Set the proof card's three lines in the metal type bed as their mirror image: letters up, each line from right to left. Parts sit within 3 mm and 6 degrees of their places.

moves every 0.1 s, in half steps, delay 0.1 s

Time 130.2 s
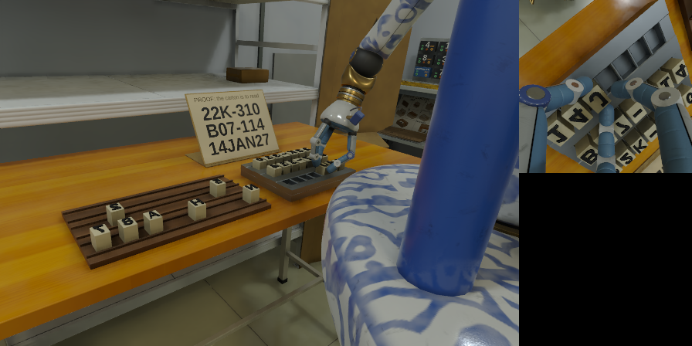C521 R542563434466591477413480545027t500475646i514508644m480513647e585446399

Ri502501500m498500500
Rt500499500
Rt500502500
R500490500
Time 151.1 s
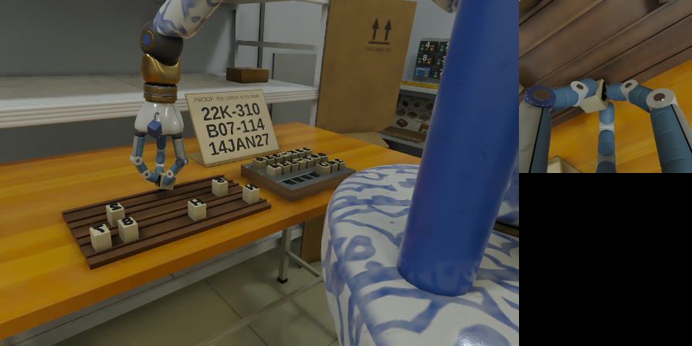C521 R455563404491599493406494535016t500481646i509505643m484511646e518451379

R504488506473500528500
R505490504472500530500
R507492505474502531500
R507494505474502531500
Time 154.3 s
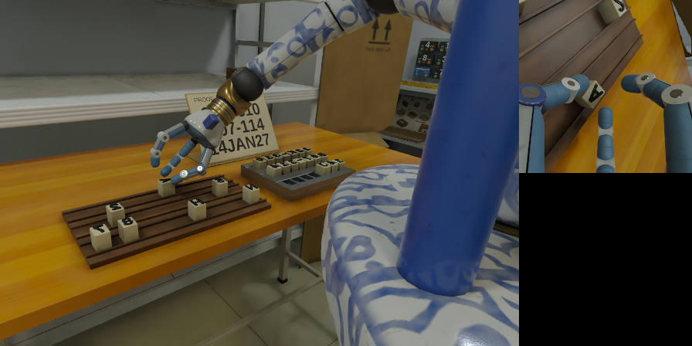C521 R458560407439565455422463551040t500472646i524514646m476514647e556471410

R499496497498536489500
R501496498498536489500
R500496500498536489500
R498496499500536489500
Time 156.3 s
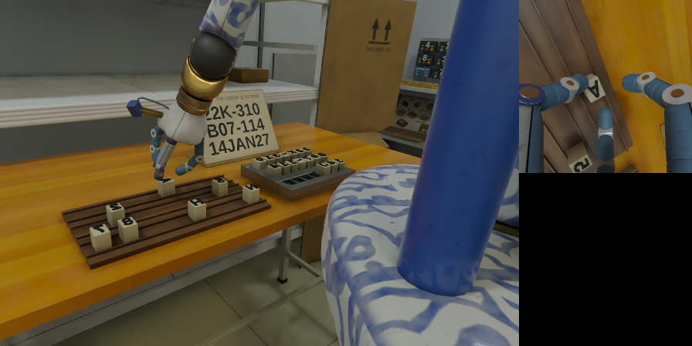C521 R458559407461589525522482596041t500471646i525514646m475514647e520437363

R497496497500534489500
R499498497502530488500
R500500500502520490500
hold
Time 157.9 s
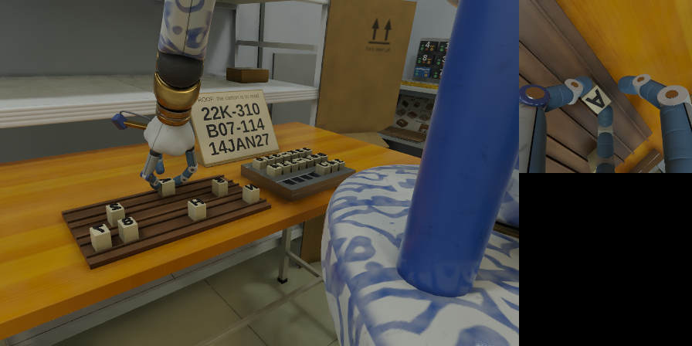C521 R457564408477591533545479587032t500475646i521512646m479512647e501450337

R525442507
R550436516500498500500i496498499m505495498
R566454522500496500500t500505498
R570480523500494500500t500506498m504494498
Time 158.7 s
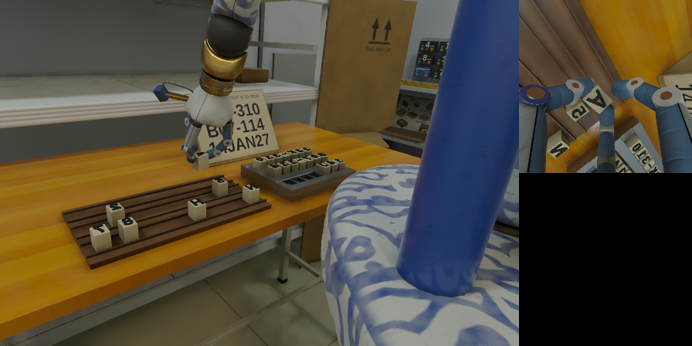C521 R476552414472591529530480593025t500477646i514508644m482512646e522431353

R550498516500460500500m504493498
R548498513500460500500
R550498514500462500500
R550500514498462499500
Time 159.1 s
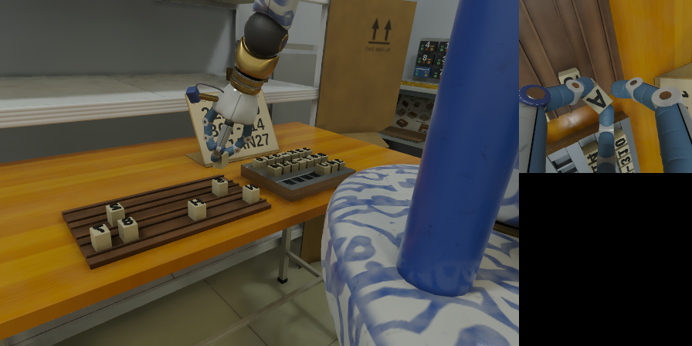C521 R484552417465591522506479598025t500477646i514507644m481512646e532428364

R550500516498460499500
R550500516500460500500
R550500514500462500500
R550500514500462500500
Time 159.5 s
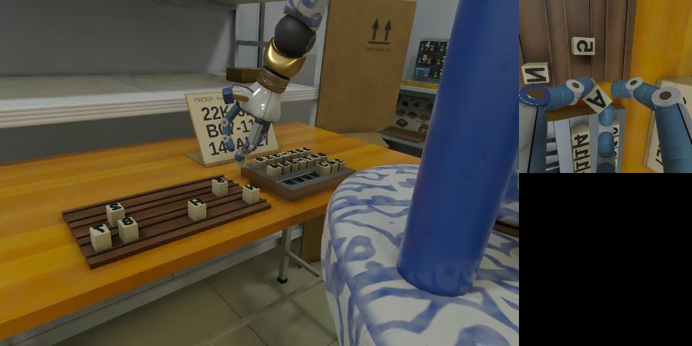C521 R496552419460591510475479595025t500477646i514507644m481512646e543427373

R550500516498462499500
R550500516498462499500m504492497
R550500514500462500500e513510522
R550500514500462500500
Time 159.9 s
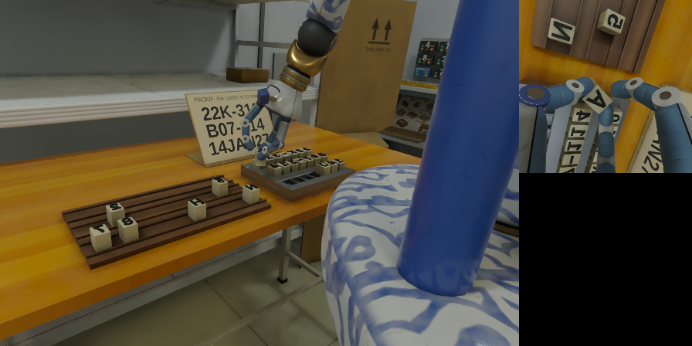C521 R506552422459591498451480585025t500477646i514507644m481511646e547429378

R550500514500462500500
R550500514500462500500
R552500515500462500500
R552500515500462500500
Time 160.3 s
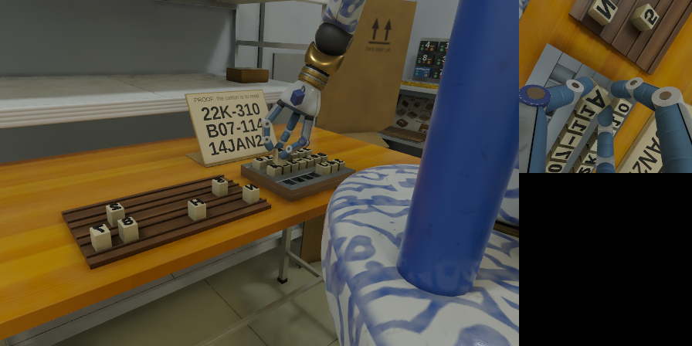C521 R516552424461591489432479570025t500477646i514507644m480511646e550431382

R550500514501462498500
R550502516501464498500
R553502517500476500500
R557504519498490499500
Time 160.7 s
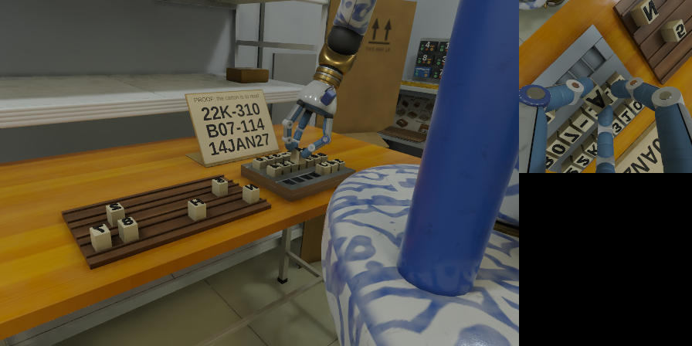C521 R526552427466591479415479549025t500477646i514507644m480511646e553434386

R546504514
R529506508
R514506503
R506504502
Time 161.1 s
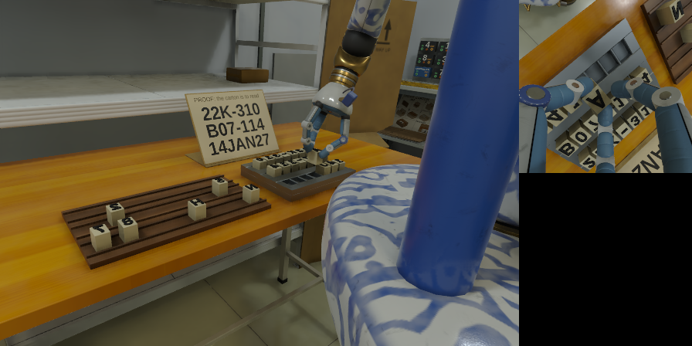C521 R536553430467591477413480545025t500477646i514507644m480511646e557435389

hold
hold
hold
R500518500
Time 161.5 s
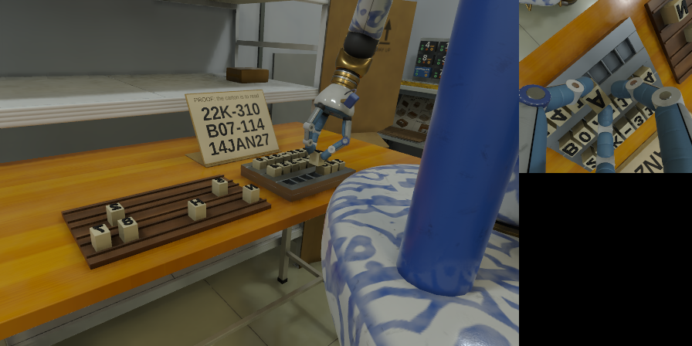C521 R536553430467591477413480545025t500477646i514507644m480511646e557436390

R500536500
R500540500e493524519
R500532500e493518514
R500522500e496514511
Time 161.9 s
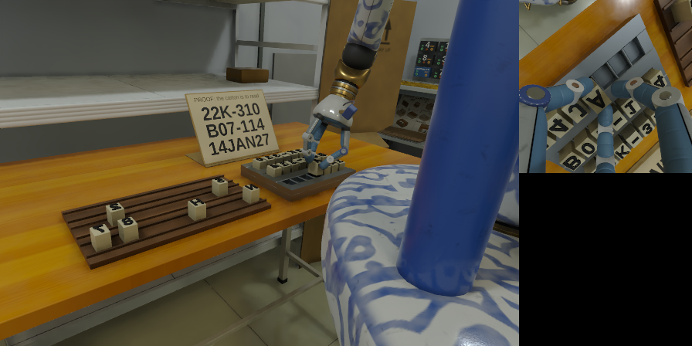C521 R536561430467591476413480545025t500477646i514507644m480511646e556440393

R502516501
R500508500
hold
hold
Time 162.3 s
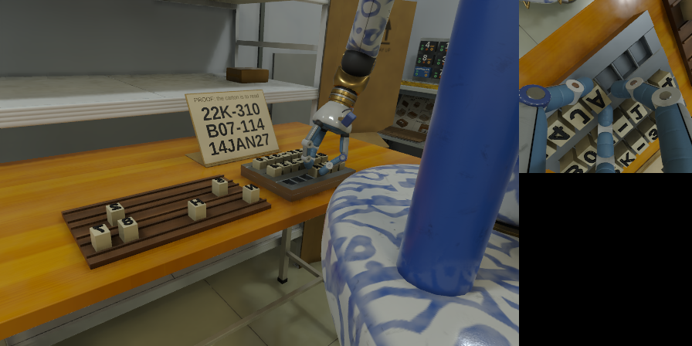C521 R536563430467591477413480545025t500477646i514507644m480511646e556441395

hold
Rt500504499m504495498
Rt500501500m501498500
Rt500499500m499500500
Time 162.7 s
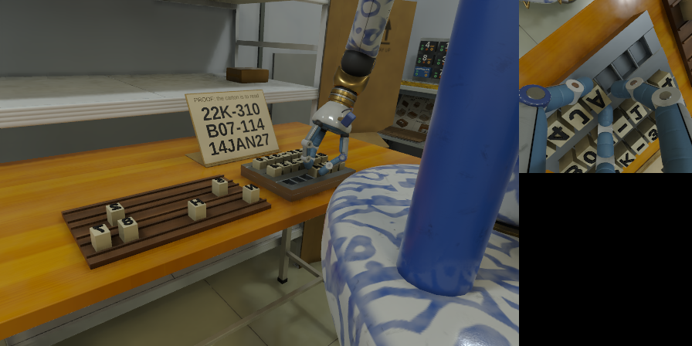C521 R536563430467591477413480545025t500476646i514507644m480511646e556441395

Ri501501500m499501500
Rt500499499i502501500m498501499
hold
R502498501t500499500
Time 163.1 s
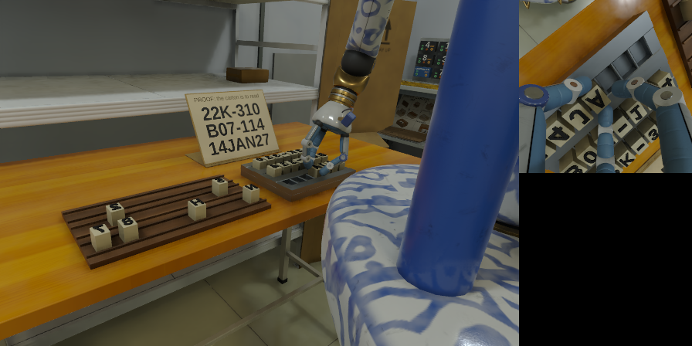C521 R536563430467591477413480545028t500475646i515508644m479512646e556441394

R500482500
R495466496t500497500i503502500m496502501
R472458477t500498500i504502501
R445462457i507504502
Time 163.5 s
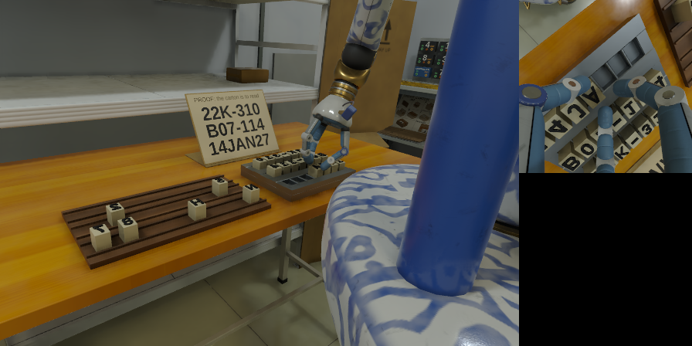C521 R536558429467591477413480545033t500473646i517509644m477513646e556439393

R424476440i506504502m499501500
R416490433t500499501i505503502
R412498432i503502501
R414500433e462486465
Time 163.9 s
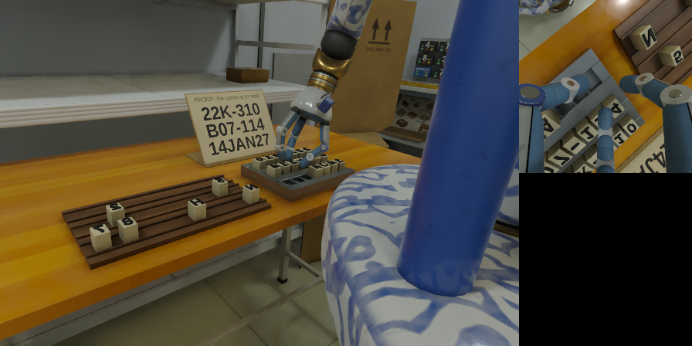C521 R520554417467591477413480545040t500471646i523513646m475514646e551432384

R418506434499502502500i502501500e462492469
R426512441
R447516457
R468518476500500500500
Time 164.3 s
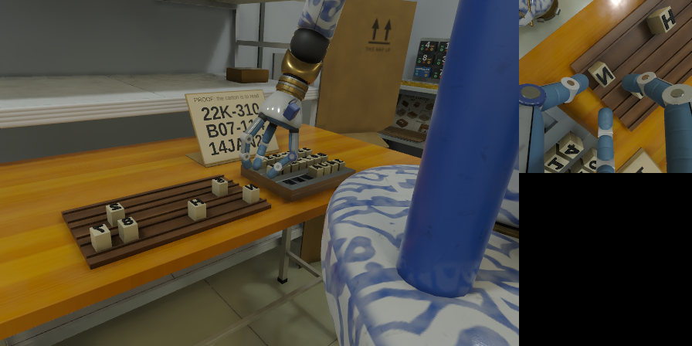C521 R503556404466591477414480546042t500471647i525514646m475514646e544431378

R489512490
R497504497
hold
hold
R497514497
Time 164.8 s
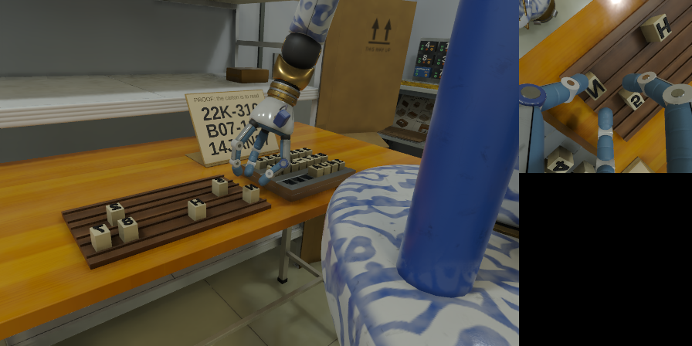C521 R501558402466591477414480546042t500471647i525514646m475514646e542432378

R494528494
R494530494
R497520497t500503500i498499500m502499500
R499514497t500506500i496498500m504498500
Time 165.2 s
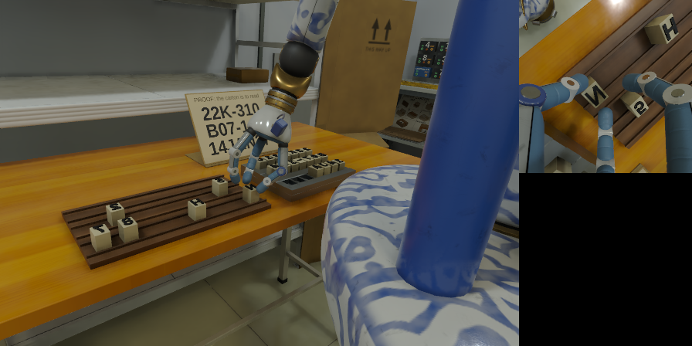C521 R500563401467591477414480546042t500471647i525514646m475514646e540435381

R500508500
R500504500t500505500i496498500m504498500
R500498500t500501500i499499500m501499500
R500482500t500504499i497498499m504497499
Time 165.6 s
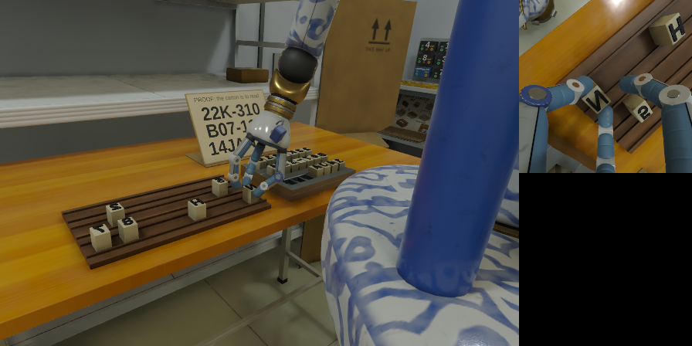C521 R500564401466591477414480546033t500476647i522512646m478513647e540436382

R503464503t500506497i494497497m507495496
R520444516
R540436530t500507497i495497498m507494497
R563454548500498500500t500506498
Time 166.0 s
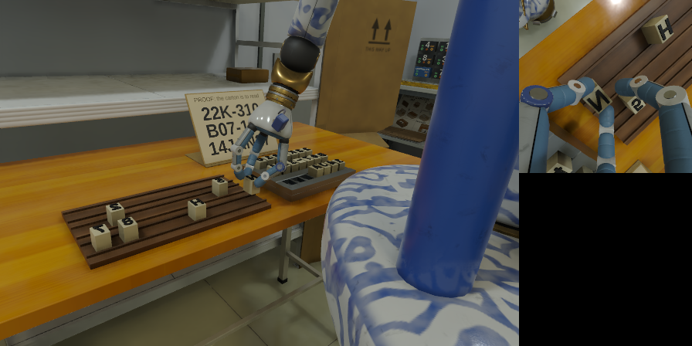C521 R501558403466591477414480546027t500478646i517510644m481513646e542432378

R577480562
R585496569e527512531
R586500567500498500500e526516533
R578504560e524518532
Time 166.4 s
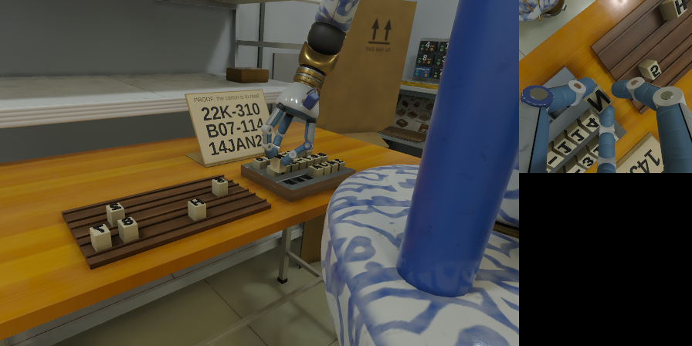C521 R516552414466591477413479546025t500478646i514508643m481513646e549430380

R564506551
R545506533
R525506518m505492497
R510504508
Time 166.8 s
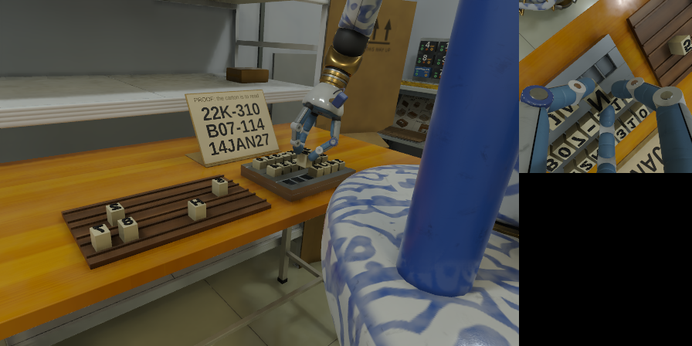C521 R530553425466591477413479545024t500478646i514508643m481513646e554433386

R505504504
hold
hold
hold
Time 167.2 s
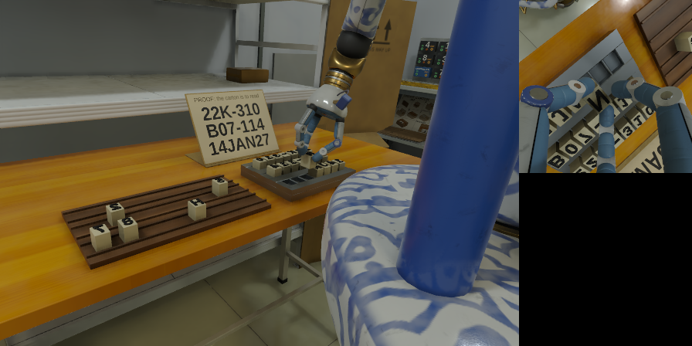C521 R531553426467591477413479545025t500478646i514508643m481513646e555434387

R498518499501502496500
R498536499504504495500
R499540497
R503532499
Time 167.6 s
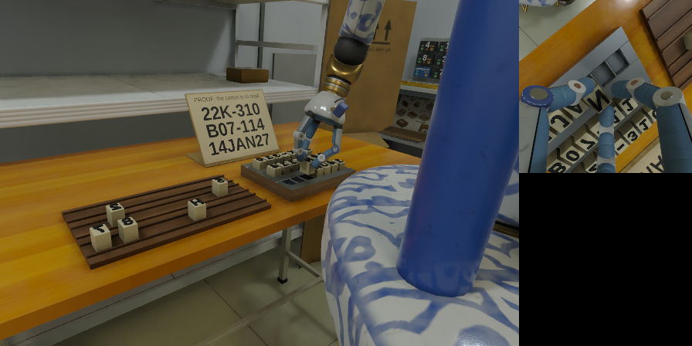C521 R531559426468592479413481546025t500478646i514508643m481513646e554437389

R502522501
R500516500
hold
hold
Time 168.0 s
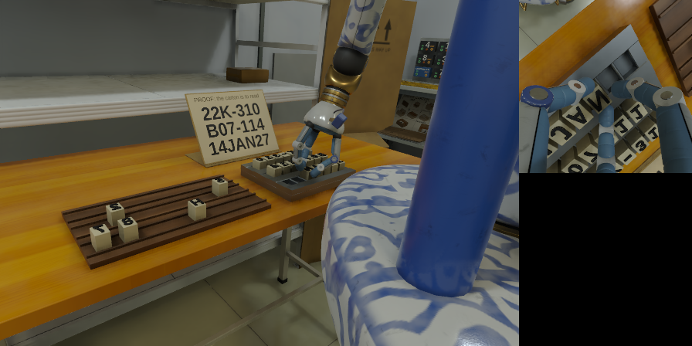C521 R531563426468592479413481546025t500478646i514508643m481513646e554439391

R500500500
hold
Rt500504498m504494498
Rt500501499m501498499
Rt500499500m499500500
Rt500499500i501501500m499501500
Rt500498500i502501500m498501500
Rt500498500i503502500
R500498500i502501500
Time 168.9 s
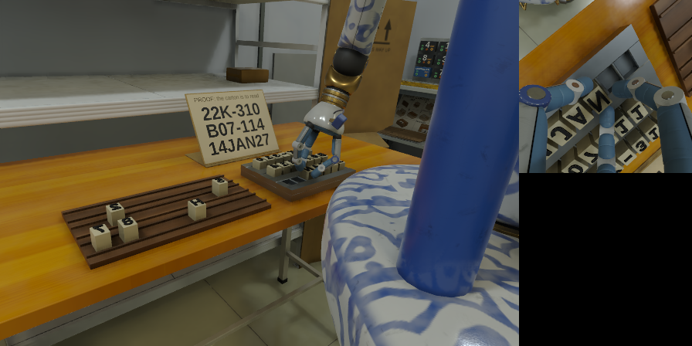C521 R531563426468592479413481546029t500476646i515509643m479514646e554439391

R500482500m498500500
R495466496t500498500i502501500m497501500
R470458483t500496500i505503502
R440462466i507504502
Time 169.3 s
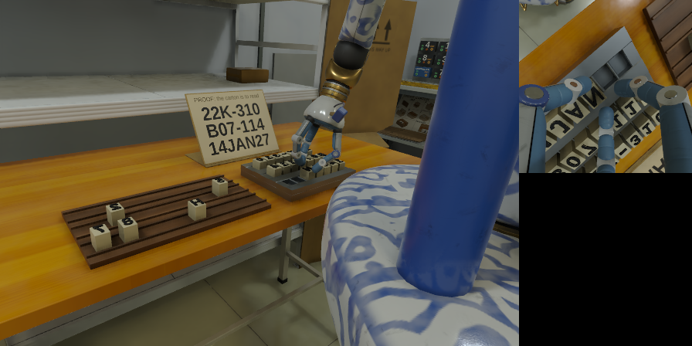C521 R530558425468593479413480546033t500474646i517510643m477515646e554436389

R420476452i506504502
R409490446i504503502e457486465
R407498445
R405500446i502501501
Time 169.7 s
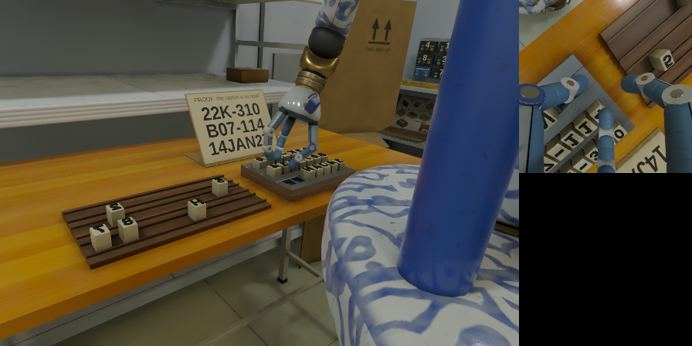C521 R513554415468593479413481546041t500471646i524514646m476515646e548432382

R405500444
R405500444497500501500
R407498445
R407498445499500504500
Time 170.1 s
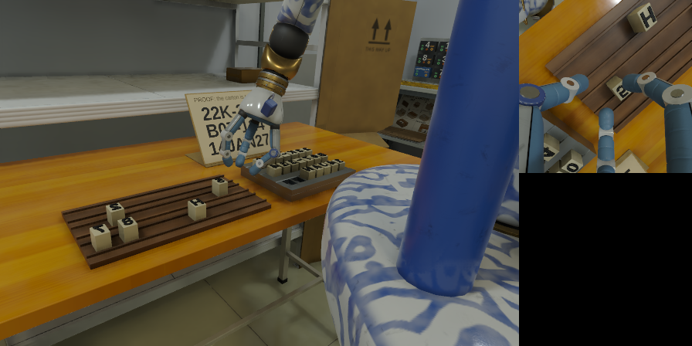C521 R494554404469592478413481546042t500471646i525515646m476515646e539431376

R405500444
R405500444e453510470
R407500445499500502500e452514468
R407498445e454516468
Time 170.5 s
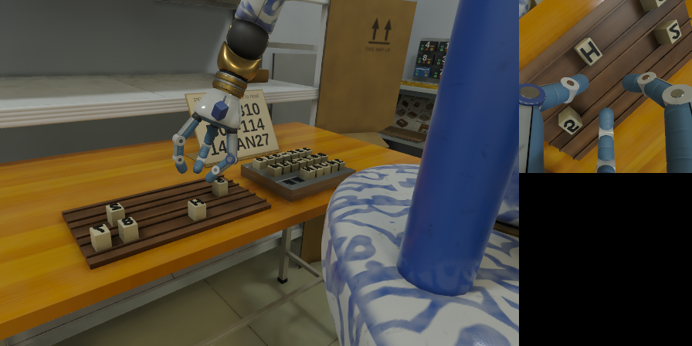C521 R471554391467592478413480546042t500471646i525515646m476515646e528434369

R407498445
R407500445499500502500
R410506448
R419512454
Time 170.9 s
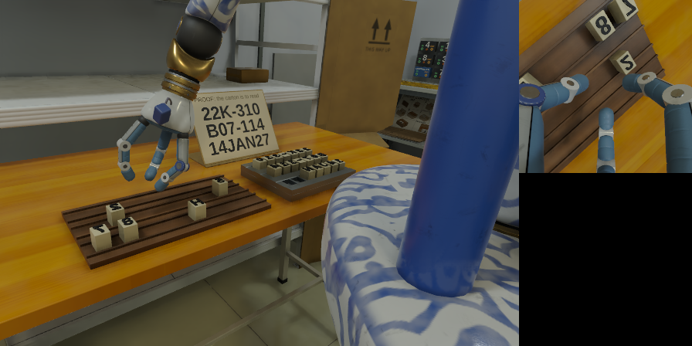C521 R454554381467592477413480546042t500471646i525515646m476515646e521437364

R444516467499500502500
R468518482
R488512493
hold
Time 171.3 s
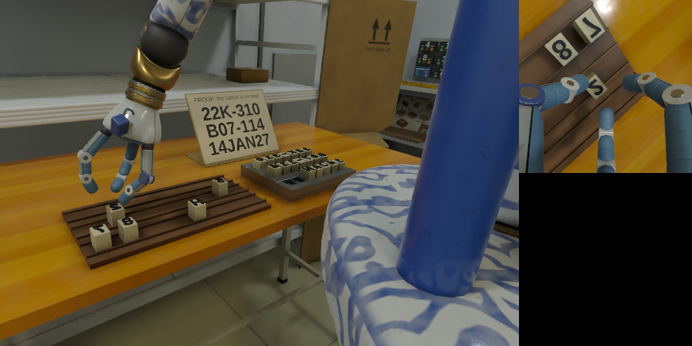C521 R443558375467591477413480546042t500471646i525515646m476515646e513443361

hold
hold
hold
R497514497
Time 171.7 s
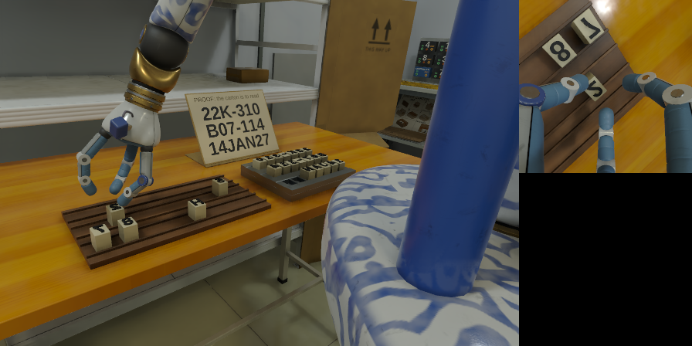C521 R443558375466591477414480546042t500471646i525515646m476515646e513442361

R493528495
R495530496
R497522497t500502500i498499500m501498500
R499512497t500504500i496498500m503497500
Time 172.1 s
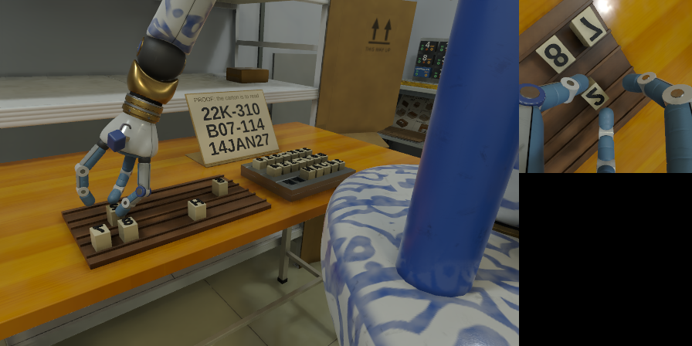C521 R442563375467591477414480546042t500471646i525515646m476515646e511445362

R500508500
R500504500t500504500i496498500m503498500
R500498500t500504500i497498500m503498500
R500482500t500502500i497498499
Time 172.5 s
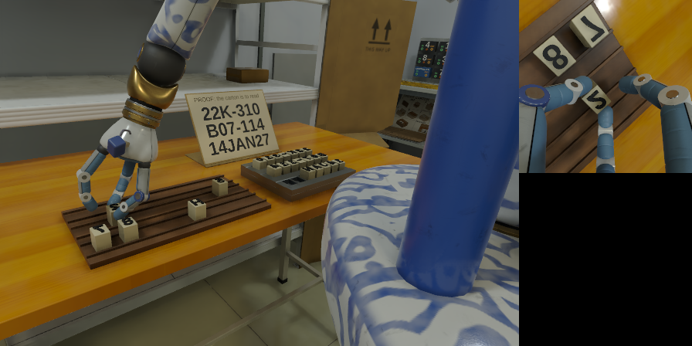C521 R442565374466591477414480546033t500476646i521512646m479512646e511447362

R503464503t500504498i494496497m506496497
R521444512t500504498i494496497m507496497e524462485
R542434524t500506498i494497498m508495497e538450488
R567452537m506495498
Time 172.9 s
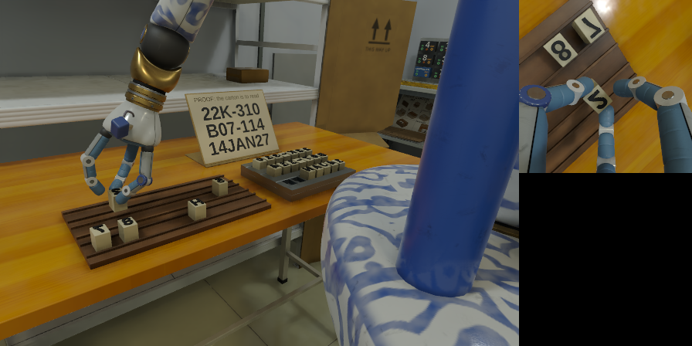C521 R446554377466591477414479546025t500477646i514508644m482513645e516439360

R585478548m504494498
R593496553m504493498
R595500556
R597500556
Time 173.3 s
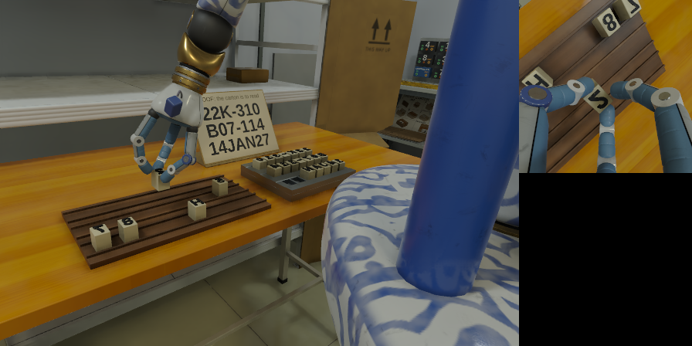C521 R465552387466591477414479546024t500478646i512508643m481513646e527433366

R597500554
R595500554501498498500e540488525
R595500554e536492524
R595500556e538494524
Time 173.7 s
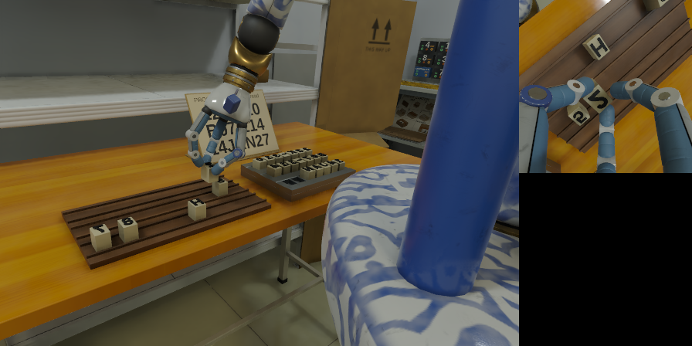C521 R485552398466591477413479545024t500477646i512508643m481513646e536430372

R595500556e539498527
R595500554m504492497e539500527
R595500554e537502526
R595500554500498500500e535504527
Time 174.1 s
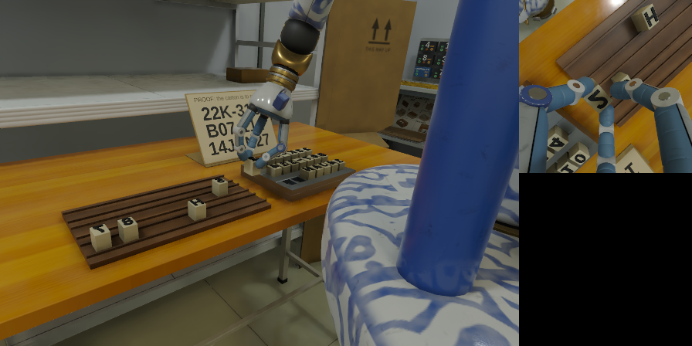C521 R505552410466591477413479545024t500477646i512508643m481512646e544430378

R593500553
R583502547
R569504540
R545506527
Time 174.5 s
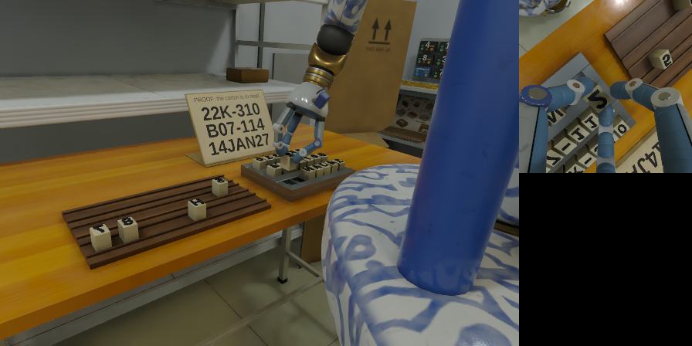C521 R521552418466591477413479545024t500477646i512508643m481512646e550431382

R524508515
R511506506
R505504504
hold
